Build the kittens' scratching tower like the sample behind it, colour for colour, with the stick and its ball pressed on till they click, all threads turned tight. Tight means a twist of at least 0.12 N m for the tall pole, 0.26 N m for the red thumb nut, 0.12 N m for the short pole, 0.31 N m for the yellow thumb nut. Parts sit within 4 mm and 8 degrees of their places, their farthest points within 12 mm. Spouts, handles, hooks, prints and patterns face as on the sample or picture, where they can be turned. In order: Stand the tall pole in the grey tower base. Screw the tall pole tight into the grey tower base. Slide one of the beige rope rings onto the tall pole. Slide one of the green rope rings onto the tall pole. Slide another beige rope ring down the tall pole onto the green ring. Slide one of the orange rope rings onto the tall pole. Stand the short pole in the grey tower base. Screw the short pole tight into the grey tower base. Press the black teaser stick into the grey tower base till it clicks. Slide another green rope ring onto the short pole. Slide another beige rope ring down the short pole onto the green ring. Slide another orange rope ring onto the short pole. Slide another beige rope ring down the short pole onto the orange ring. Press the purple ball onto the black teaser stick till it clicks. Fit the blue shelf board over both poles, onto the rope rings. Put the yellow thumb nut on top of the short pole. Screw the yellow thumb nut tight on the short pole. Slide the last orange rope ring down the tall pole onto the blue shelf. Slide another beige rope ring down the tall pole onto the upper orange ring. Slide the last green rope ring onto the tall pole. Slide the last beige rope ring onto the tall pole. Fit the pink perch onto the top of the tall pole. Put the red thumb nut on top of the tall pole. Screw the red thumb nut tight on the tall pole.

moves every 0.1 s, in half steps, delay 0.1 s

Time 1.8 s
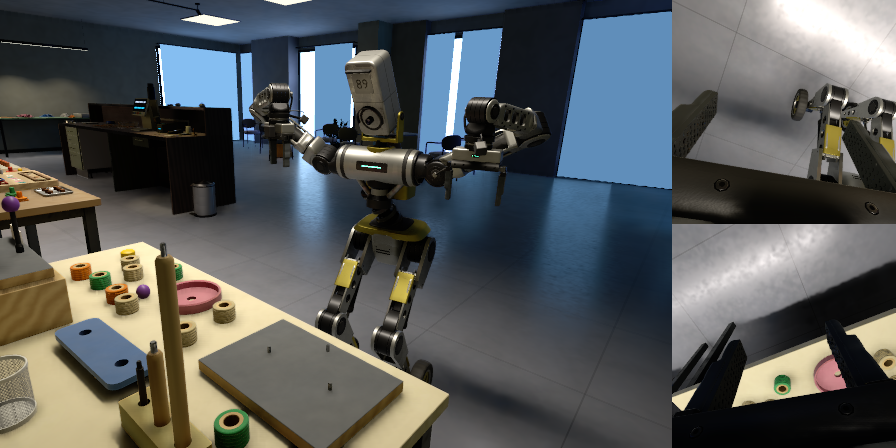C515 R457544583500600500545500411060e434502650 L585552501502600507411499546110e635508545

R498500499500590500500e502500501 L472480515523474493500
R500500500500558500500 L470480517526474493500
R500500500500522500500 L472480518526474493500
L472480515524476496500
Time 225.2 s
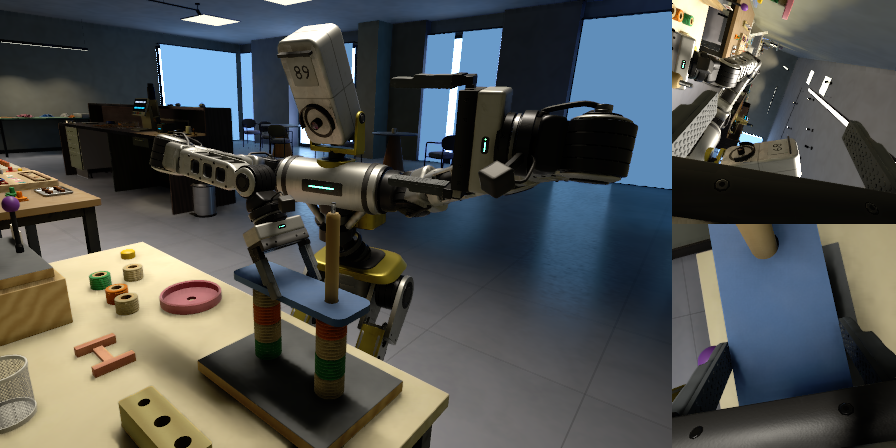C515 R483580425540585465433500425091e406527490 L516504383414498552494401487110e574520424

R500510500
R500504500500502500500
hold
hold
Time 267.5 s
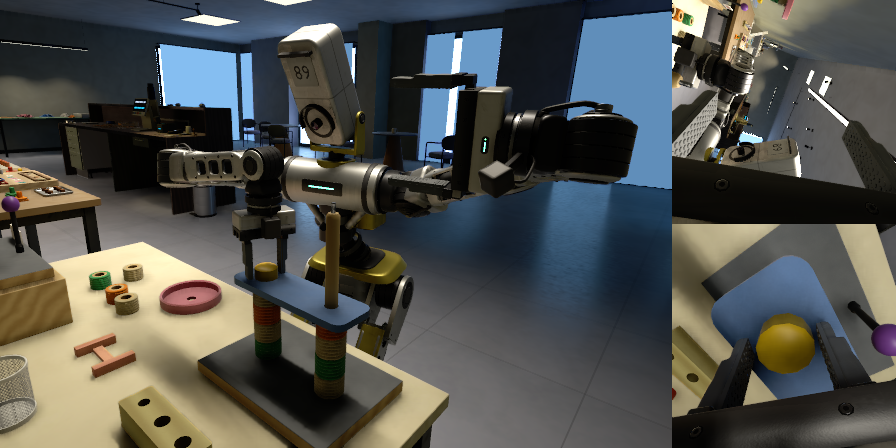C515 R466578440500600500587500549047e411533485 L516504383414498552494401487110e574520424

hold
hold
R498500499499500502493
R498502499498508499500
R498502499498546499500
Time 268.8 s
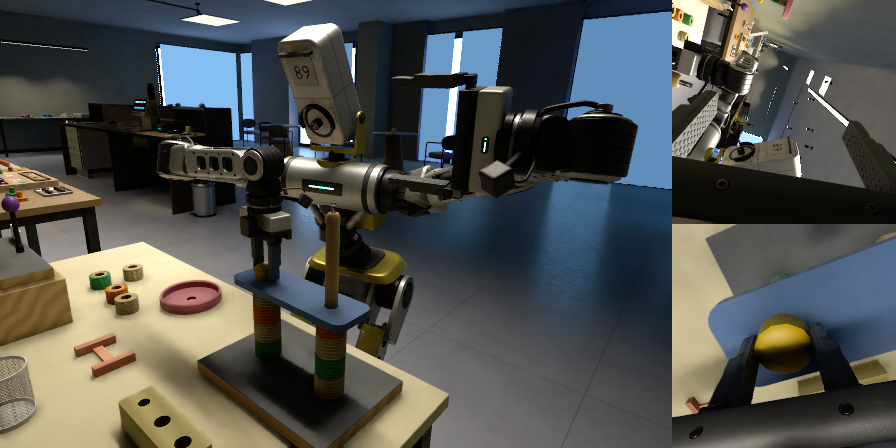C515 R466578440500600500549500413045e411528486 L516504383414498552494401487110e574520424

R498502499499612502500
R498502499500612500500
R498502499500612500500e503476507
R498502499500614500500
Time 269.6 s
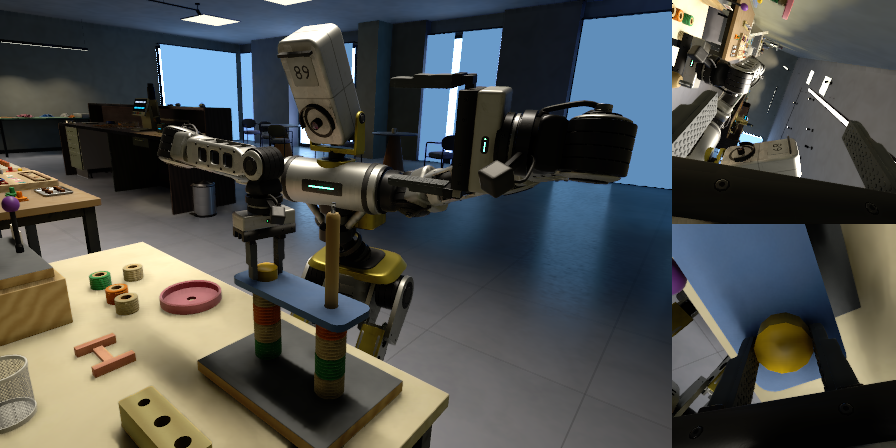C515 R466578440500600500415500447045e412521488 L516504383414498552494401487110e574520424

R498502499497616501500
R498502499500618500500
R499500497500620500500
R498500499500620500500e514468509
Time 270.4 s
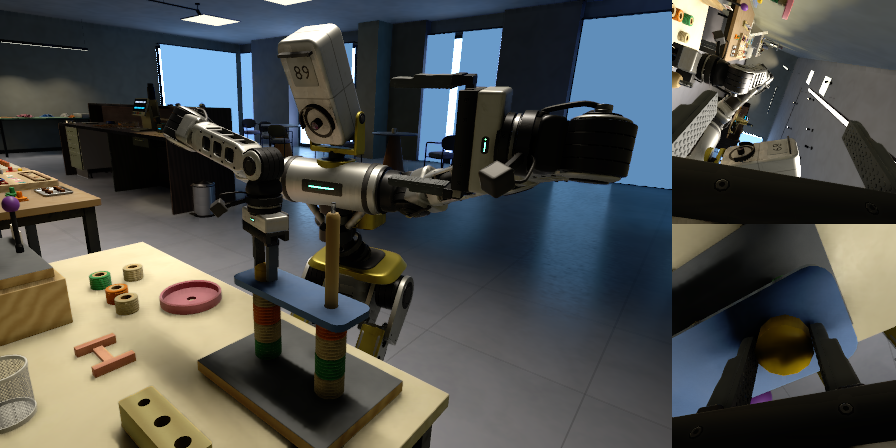C515 R466578440499600500463500593046e417510491 L516504383414498552494401487110e574520424

R500500500500618500500
R500500500500618500500
R500500500498612499500
R501500498498574499500
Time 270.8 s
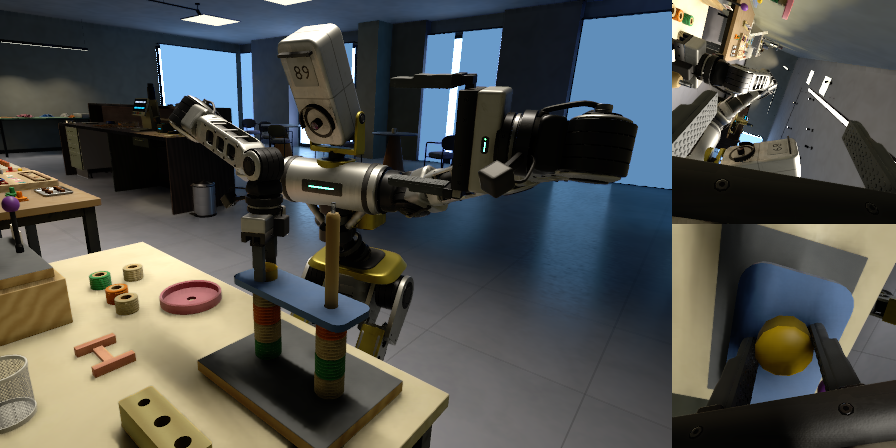C515 R466578441499600500542500591046e420504493 L516504383414498552494401487110e574520424

hold
R499498497500510500500
hold
R498498499500504500515
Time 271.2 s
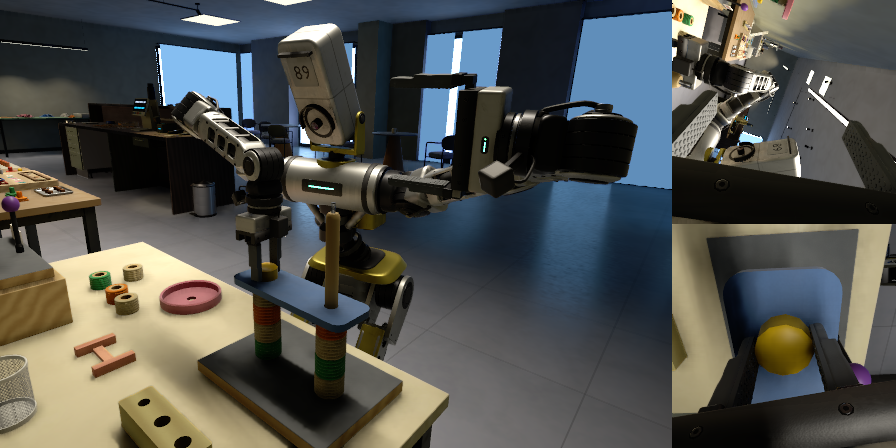C515 R466578440500600500552500585045e421504493 L516504383414498552494401487110e574520424

hold
hold
hold
R502502501500494500500
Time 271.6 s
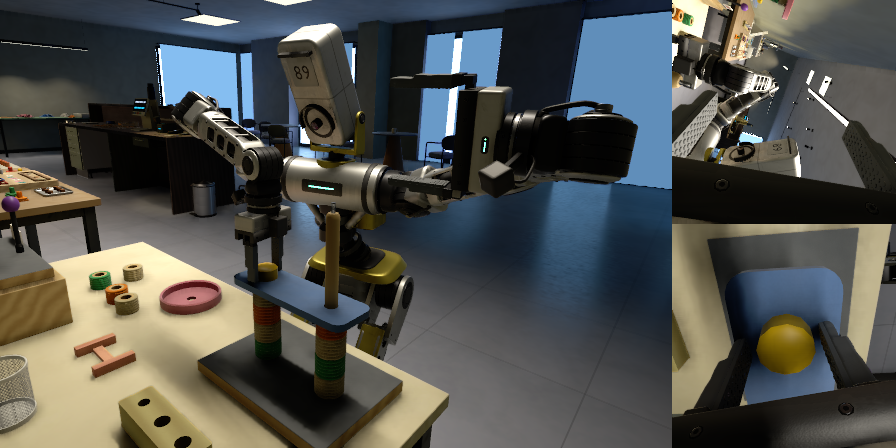C515 R466578440500600500554500584060e421504493 L516504383414498552494401487110e574520424

R502502501500454500500
R500500500500412500500
R500500500500392500500
R500500500500388500500
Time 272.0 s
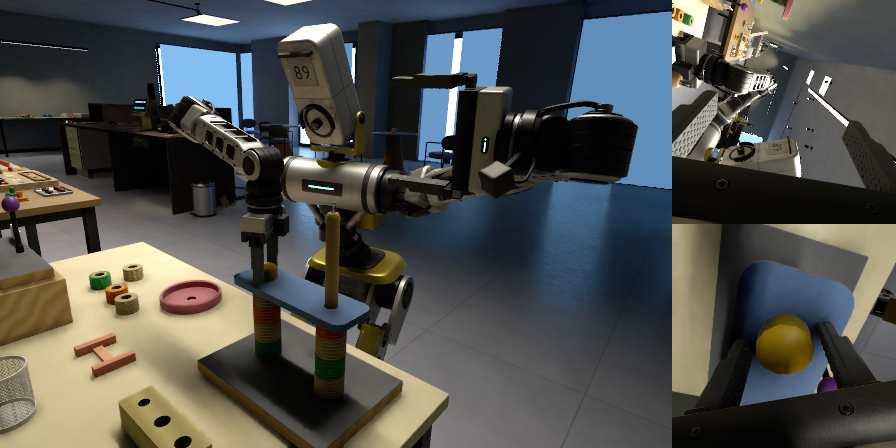C515 R466578440500600500513500599060e419506492 L516504383414498552494401487110e574520424

R500500500502388501500
R500500500502388501500
R500500500500388500500
R500498500500394500500
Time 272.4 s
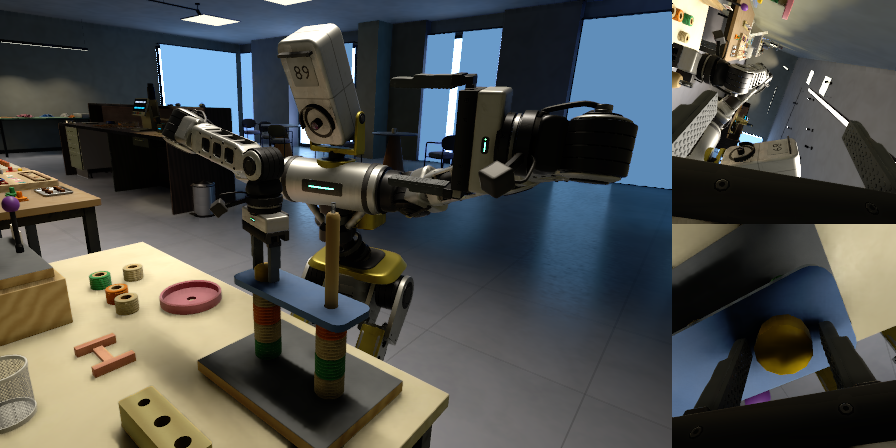C515 R466578440499600500436499577060e416512490 L516504383414498552494401487110e574520424

R500490500500434500500
R497478501500476500500
R487464509497494501500e493476519
R475460517494496501500
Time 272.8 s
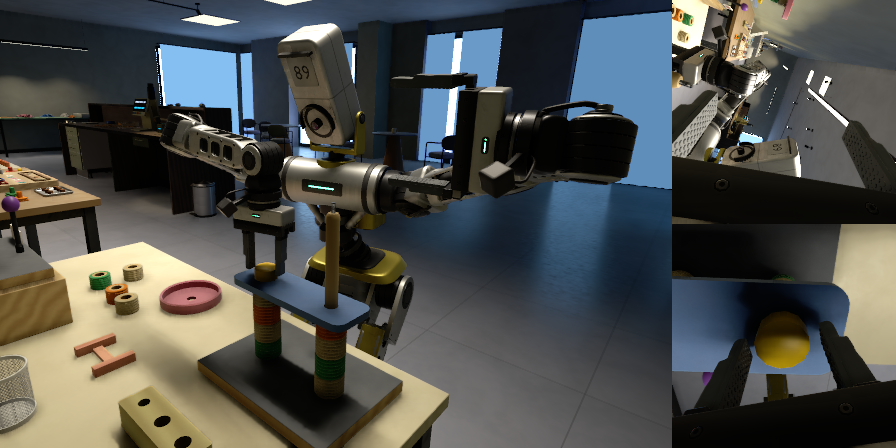C515 R466575440499600500411500545060e414515490 L516504383414498552494401487110e574520424

R452472531491494504500
R432492544488490504500
R419506553485488505500
R414512557482488505500
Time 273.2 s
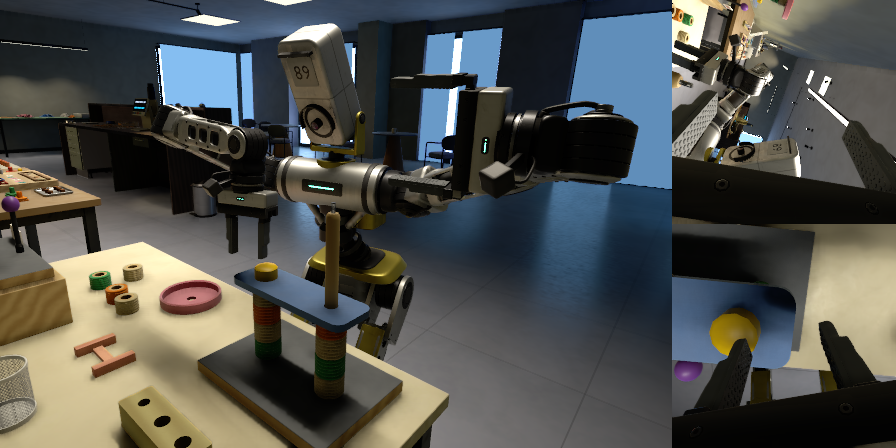C515 R454570448497600492408501539060e405511500 L516504383414498552494401487110e574520424

R412514558484488506500
R412514558484488506500
R413516556484486506500
R414516557484486506500e450540620
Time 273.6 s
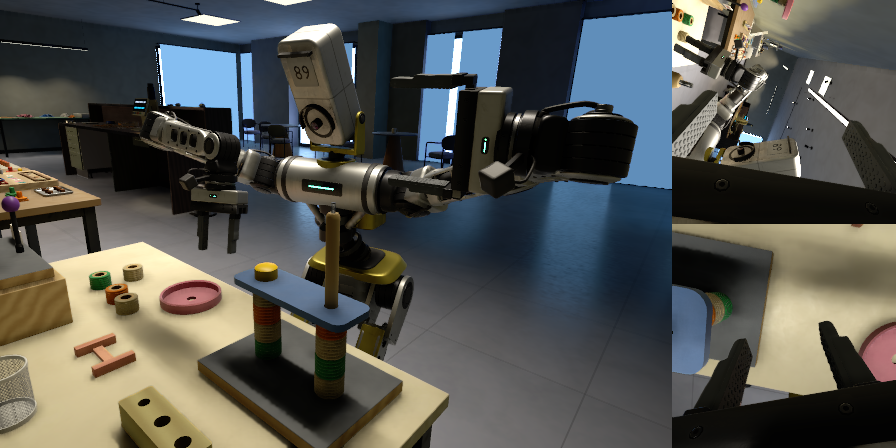C515 R433574462494597477404501529060e386517527 L516504383415498552494401487110e574520424

R414518557485488505500e460548626
R414518557483488504500e472562634
R414522557483488504500e486574638
R415526555483488504518e504578640
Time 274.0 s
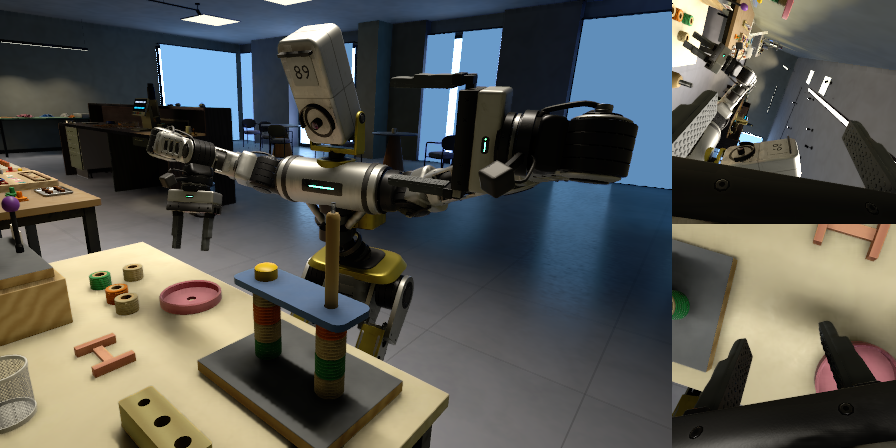C515 R414578474494593464402501519060e380530556 L516504383415498552494401487110e574520424

R416530554483488504500
R418532555483488504500
R420536556483486504500
R421540554483486501500
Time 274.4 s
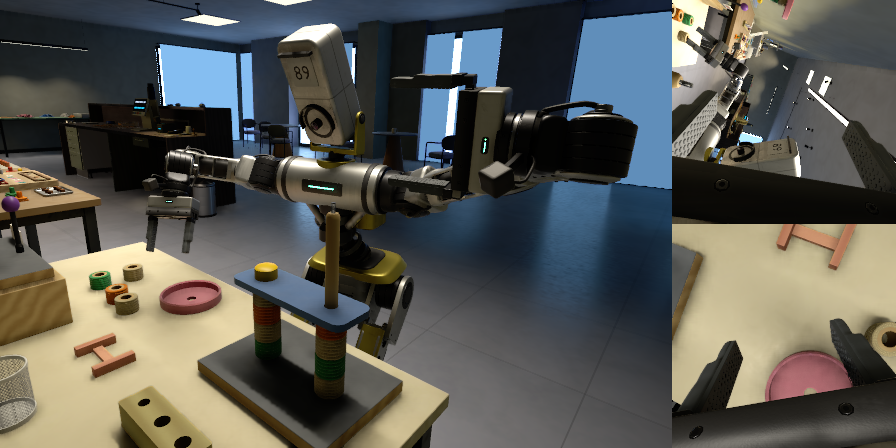C515 R397585486497587452400501509078e387547583 L516504383415498552494401487110e574520424

R421544554483488501500
R421544554483488501500e563548568
R422544552483486501500e555542551
R423544551481486500500e544532535
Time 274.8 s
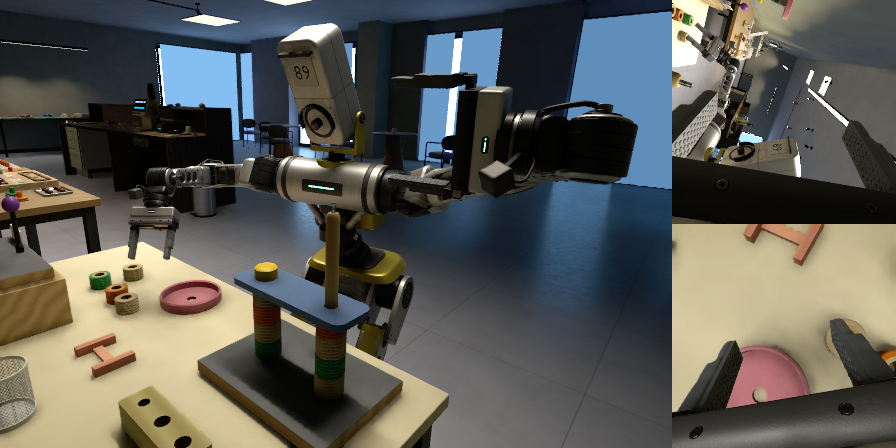C515 R382593496501581442400502501078e398556596 L516504383414498552494401487110e574520424

R424546553483486501500e534528524
R424544553482486503500e523526512
R425544552482486503500e511524502
R429542549483488501500e500522493
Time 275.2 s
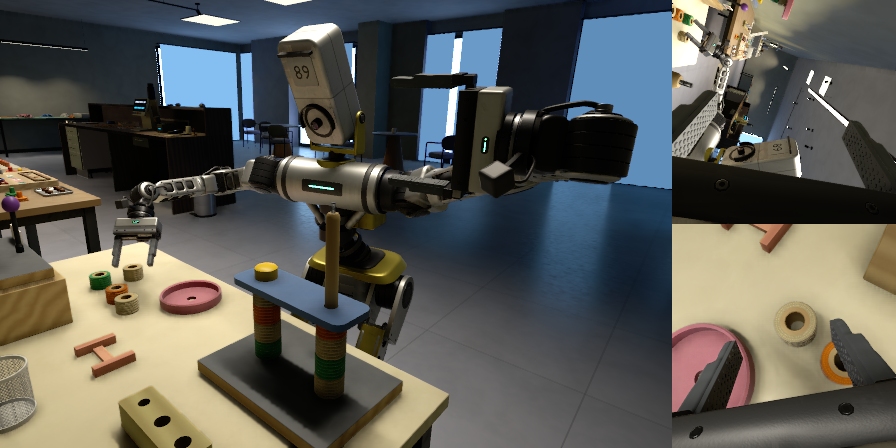C515 R366603507508572431400502491078e406562602 L516504383414498552494401487110e574520424

R437536543486490500500e493516489
R449528536489490502500e488512485
R466520524493494503500e489506488
R480512513497496501500e492506490
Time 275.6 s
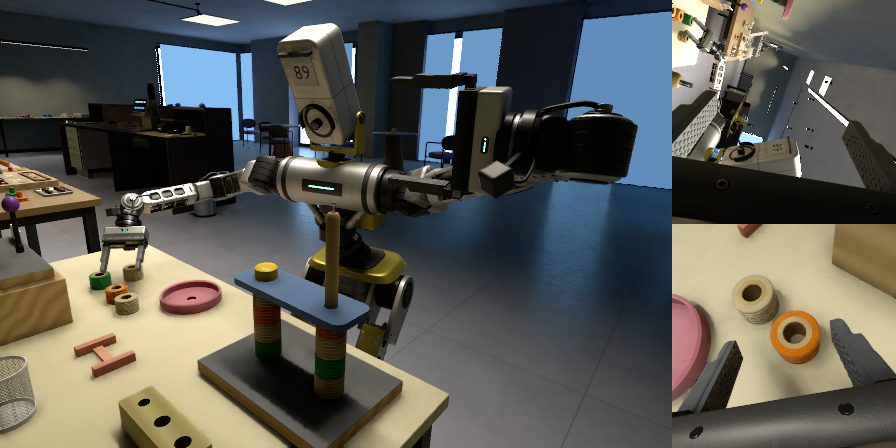C515 R353610516513565425401500483078e405566600 L516504383414498552494401487110e574520424

R491506506e496504495
R496502502e498500499
hold
hold
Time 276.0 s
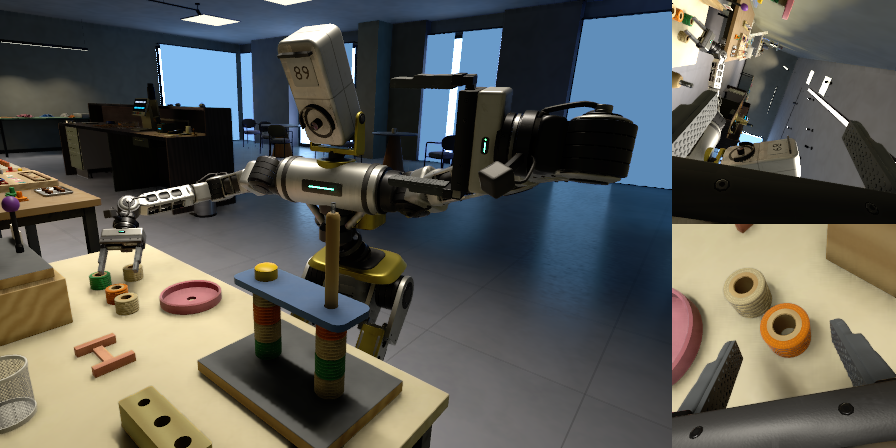C515 R351611517514565425402500482078e403567598 L516504383414498552494401487110e574520424

hold
R502510494
R502522485
R504536474498500499500
R508546469
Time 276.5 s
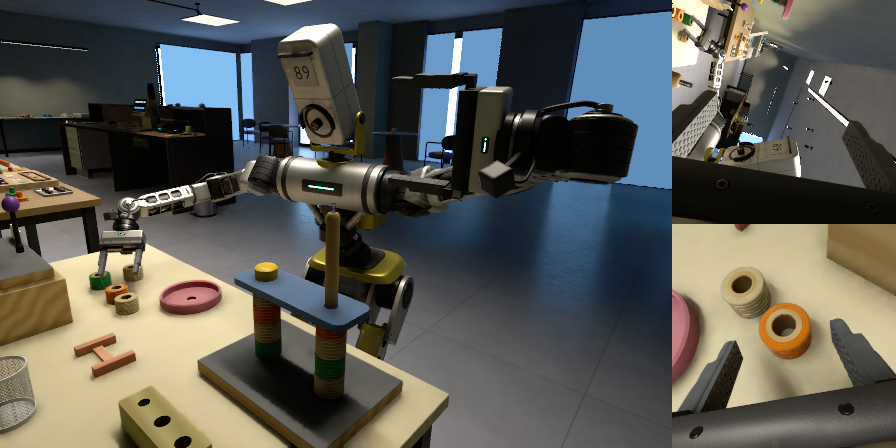C515 R352613516514565425402500482078e403567598 L516504383414498552494401487110e574520424

R506542471
R504532474e472458485
R503526481e462432481
R504524486e468440480
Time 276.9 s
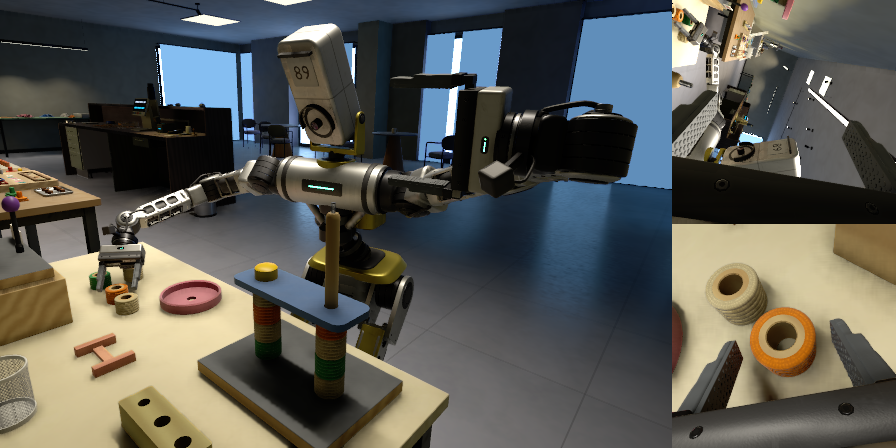C515 R353622510514564424402500482078e398564594 L516504383414498552494401487110e574520424

R501514491e484474485
R500504496e494490494
hold
R502502501500500500460
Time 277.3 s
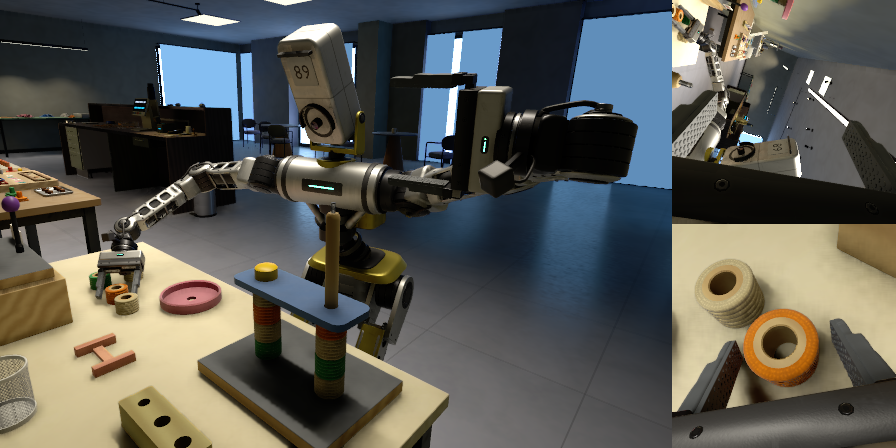C515 R353625508514564424402500482078e394556591 L516504383414498552494401487110e574520424

R500500500500500500460
R500500500500500500460
R500498500500500500490
R500498500500500500490
R500500500500500500490
